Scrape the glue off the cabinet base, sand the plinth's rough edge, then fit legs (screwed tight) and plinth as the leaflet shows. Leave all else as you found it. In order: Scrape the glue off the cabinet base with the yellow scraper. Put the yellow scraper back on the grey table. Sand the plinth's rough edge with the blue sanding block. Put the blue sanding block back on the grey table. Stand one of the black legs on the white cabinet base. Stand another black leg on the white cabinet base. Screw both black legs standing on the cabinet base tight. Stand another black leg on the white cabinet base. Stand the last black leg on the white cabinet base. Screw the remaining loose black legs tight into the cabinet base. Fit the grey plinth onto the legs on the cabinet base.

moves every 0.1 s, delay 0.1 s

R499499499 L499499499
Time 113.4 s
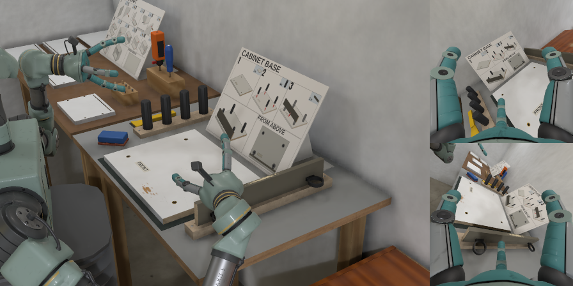C528 R494668529478507597597490522142t500418647i571541647m429541647e475709429 L428641629600507500501485401142t500582647i571459647m429459647e360704641

B497504500
B488513499
B477526497
L493499502 B468536496
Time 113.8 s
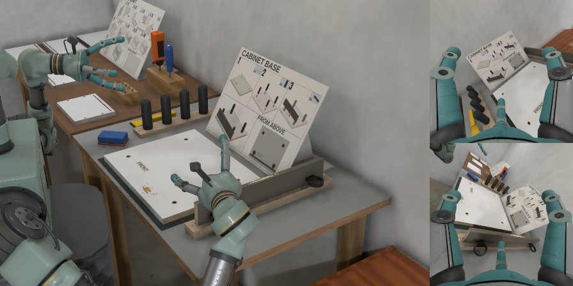C528 R492669530478507597597491522142t500418647i571541647m429541647e473709430 L427641630600508500501485401142t500582647i571459647m429459647e357705642

B465540497
B467537497
B475529498
B486516498
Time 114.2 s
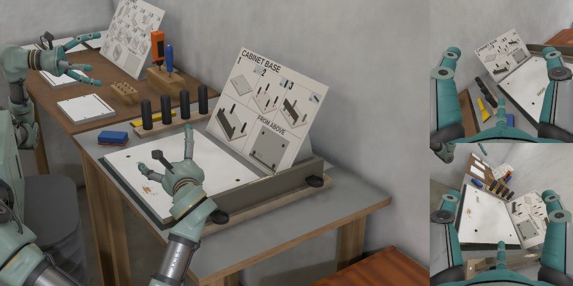C528 R472667542479508598597490521142t500418647i571541647m429541647e455709440 L407641642600507498500484401142t500582647i571459647m429459647e342705653

hold
hold
hold
hold
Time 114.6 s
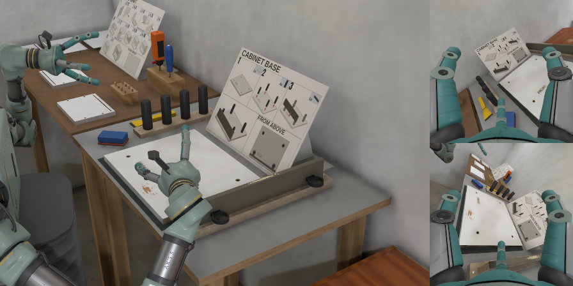C528 R472668542480507598597491521142t500418647i571541647m429541647e450709442 L407641642600508498499485401142t500582647i571459647m429459647e338704657

hold
hold
hold
hold
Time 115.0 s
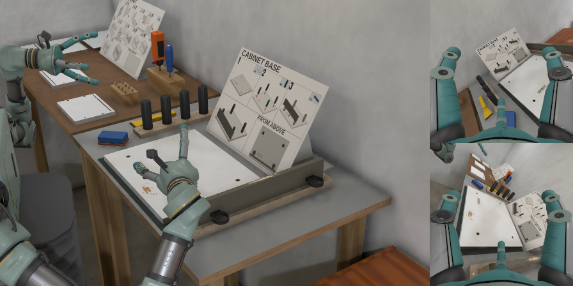C528 R470668543479507598597490521142t500418647i571541647m429541647e450709443 L406641643600507498499485401142t500582647i571459647m429459647e338705656

hold
hold
hold
R504498486496505499500t500505500i496498500m504498500 L503506508494499502500t500495500i496503500m504503500
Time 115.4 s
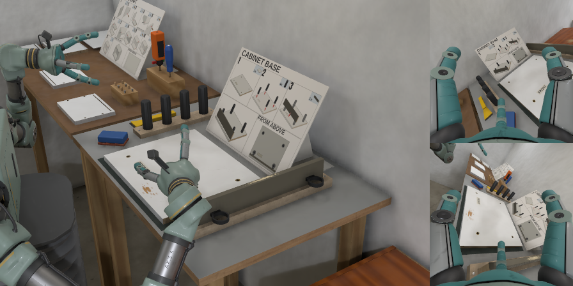C528 R471668543479507598597490521142t500418647i571541647m429541647e450709443 L406641643600507498499485401142t500582647i571459647m429459647e338704656

R510497473492509498500t500512500i490494500m510494500 L509514516487497503500t500488500i489506500m511506500
R516495459488514497500t500511500i490494500m510494500 L513521524481495505500t500488500i490506500m510506500
R518495453487516496500t500509499i491495499m509495499 L515523527478495506500t500491500i491505500m509505500
R519495450486518496500t500506500i491495500m509495500 L515524529477494506500t500494500i491505500m509505500
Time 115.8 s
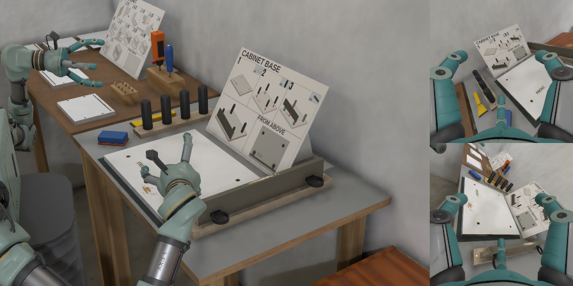C528 R474668534490517598599490512124t500430647i561535647m439535647e450705435 L410646649599511500504471404124t500570647i561465647m439465647e338707655

R519495450485518496500t500505500i490494500m510495500 L515525530477494506500t500495500i490506500m510506500
R519495450485518496500t500506500i490494500m510494500 L515525530478493505500t500495500i490505500m510505500
R519495450485518496500t500507500i490494500m510494500 L515525530478492505500t500493500i490505500m510505500
R519496451485518496500t500508500i490494500m510494500e485468465 L515525530478491505500t500492500i490506500m510506500
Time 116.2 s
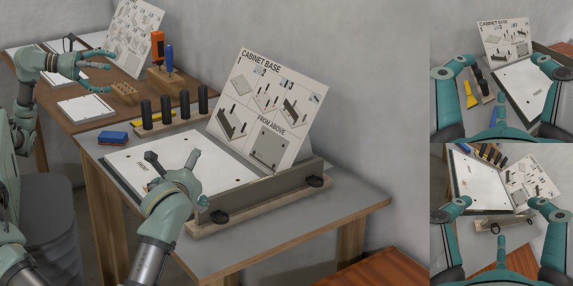C528 R481667517511533594599486493102t500437647i549528647m451529647e445694419 L415655659598519503513447416102t500563647i550471647m450471647e337710653

R520496451485518496500t500508500i490494500m510494500 L515525529478490505500t500492500i490506500m510506500
R520496451485518496500t500508500i490494500m510494500 L514523528478489504500t500492500i490506500m510506500e509504499
R520496451486518496500t500508500i490494500m510494500 L514521526479488504500t500492500i490506500m510506500e510503499
R519495451486518496500t500509500i489494500m511494500 L512518522479488504500t500492500i489506500m511506500
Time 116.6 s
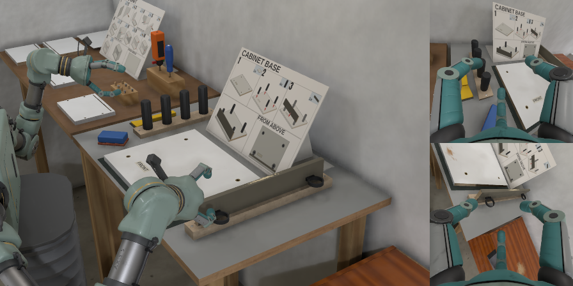C528 R488666500532548582595479475077t500447647i538522647m462522647e439683407 L421664669596527508525429434078t500553647i538478647m462478647e339712652

R519496452486518496500t500511500i491495500m509495500 L510515519480488504500t500490500i495503500m505503500
R519496452485518496500t500512500i495497500m505497500 L508511515480488505500t500488500i495503500m505503500
R520496452485518496500t500512500i497498500m503498500 L507508513480487505500t500488500
R519496455486517496500t500502499i496498499m504498499 L507506510480487505500t500497499i494504498m506504498
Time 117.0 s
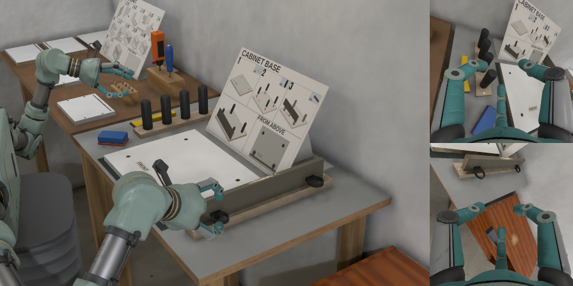C528 R495666483549559564587470461054t500461647i528516647m472516647e433673400 L425669675593535514538418457057t500540647i530483647m470483647e341711652

R517497460488515497500t500508497i487493495m513492495 L506505509480486505500t500491497i486508495m514508495
R510498473492511498500t500503500i499499500m501499500 L505504507480486505500t500496499i497502499m503502499
Rt500509499i493496498m507496498 L504502506481486506500t500492498i495503498m505503498
Rt500500501i506504502m494504502 L504501504481486506500t500501502i508495503m492495503e498475514
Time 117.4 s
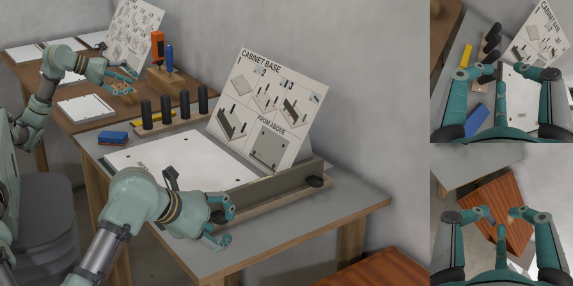C528 R500665470560564548579462451039t500468646i522512645m478512645e430667396 L427672679587545519548414484038t500532645i521488644m479488644e343706656

R499499499t500500501 L504500504481486506500i507496502m493496502e496473514
L503500503481486505500e493471513
L503500503481486505500
L503500503482485505500e496469512
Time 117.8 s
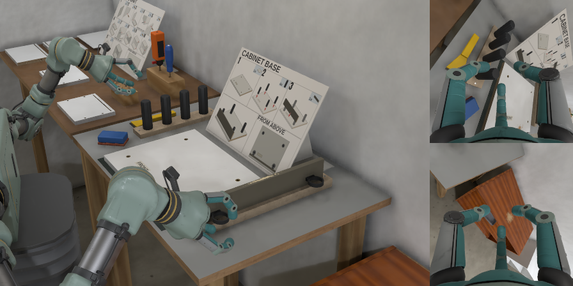C528 R500665470561564547578462451045t500469647i526515646m474515646e429667396 L429673680580556521555417511049t500533647i528484646m472484646e342698660

L503500503482485505500e495468511
L503499504483484505500
L503499504484485505500
L502499502489489503500
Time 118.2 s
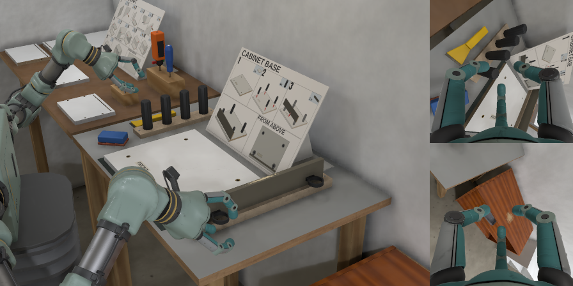C528 R500665470561564547578462451046t500469647i526516646m474515646e429667396 L430673681572566522556426538050t500533647i528484646m472484646e340687664

hold
hold
L498499500500499500500
hold
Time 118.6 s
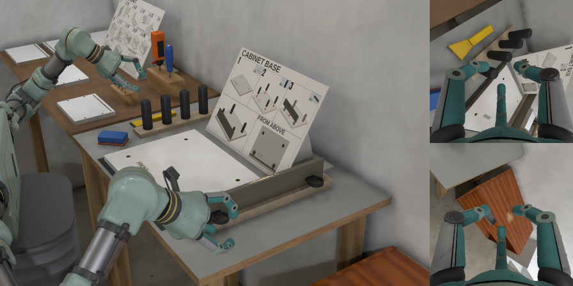C528 R500665470561565547578462451046t500469647i526516646m474515646e429667396 L431674682569569522554431547050t500533647i528484646m472484646e341683665

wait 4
R499498499 L499498498
R498498499
hold
L498498499
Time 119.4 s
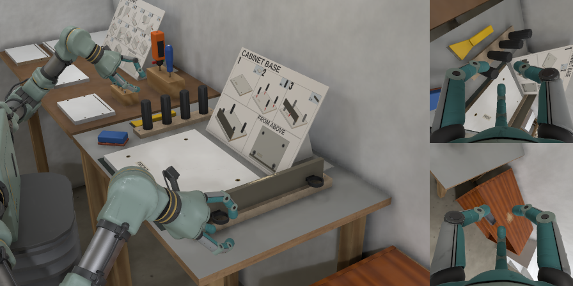C528 R500665470561564547578462451046t500469647i526516646m474515646e429667396 L430674682569569523554431547050t500533647i528484646m472484646e341683665

hold
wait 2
L501499501495495502500
L503499502490489504500e502476506
L504499503486484505500e501467507
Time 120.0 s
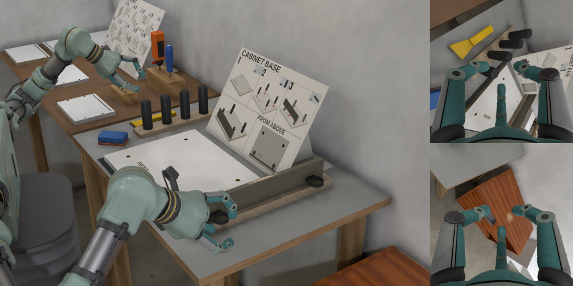C528 R500665470561564547578462451046t500469647i526516646m474515646e429667396 L430674682568570523554431548050t500533647i528484646m472484646e341682665

L503500503485482505500
L503500504486481505500
L503501504486480505500
L504500504487480505500
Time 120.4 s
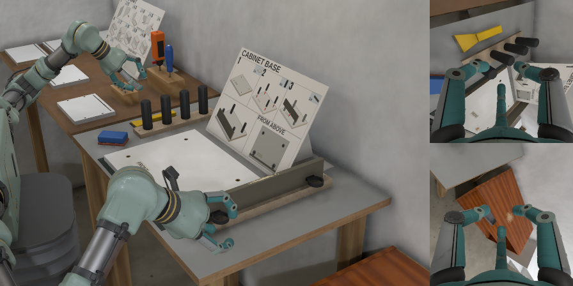C528 R500665470561564547578462451046t500469647i526516646m474515646e429667396 L432674683558578523547444569050t500533647i528484646m472484646e342672667

L504500503487480505500e525489503
L504500503487480506500e523488502
Re502504502 L504500504487480506500e522483503
R499498499 L505500505488480506500e522482502
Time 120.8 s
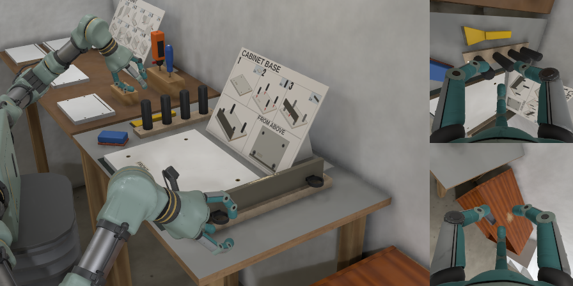C528 R500665470561565547578462451046t500469647i526516646m474515646e429667396 L433675685547585523532459586050t500533647i528484646m472484646e350668668

L505500506488480506500e521483501
L505500507488480506500e523484500
Re500496500 L505499508488480506500e523482499
Re500497500 L506500509488480506500e524481498
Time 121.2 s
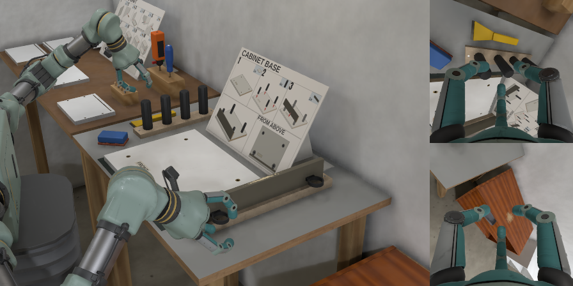C528 R500665470561565547578462451046t500469647i526516646m474515646e430667397 L435676686536591520513474596050t500533647i528484646m472484646e357662668

L506500511489480506500e524481497
L507499512489479507500e528477496
L508498513490479507500e530476495
Re502503502 L508498513490479508500e530474492
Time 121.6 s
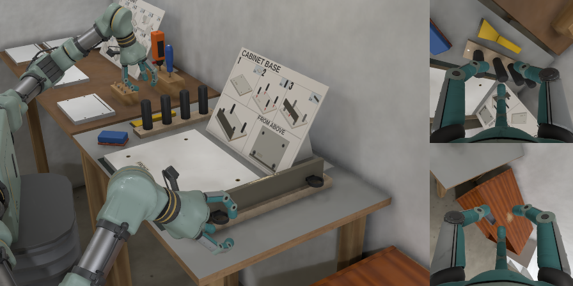C528 R500665470561565547578462451046t500469647i526516646m474515646e429667396 L437676690524596514491488599050t500533647i528484646m472484646e364656667

L508499513491479508500e533474491
L507500513492479509500e536474488
L508501513492480509500e541475485
L507509513493481509500e540481483
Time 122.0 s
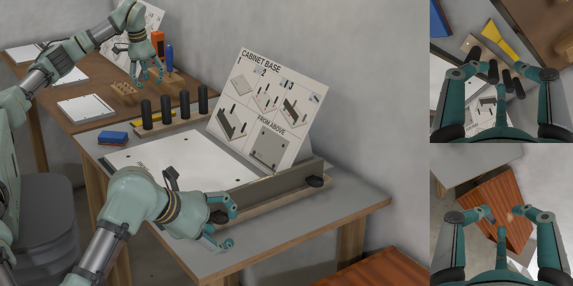C528 R500665470561565547578462451046t500469647i526516646m474515646e429667396 L440677694511599507468497595050t500533647i528484646m472484646e374647664

L506519511494483508500e539491485
L503537508496488505500e522509494
L501550504498493502500
L499555501
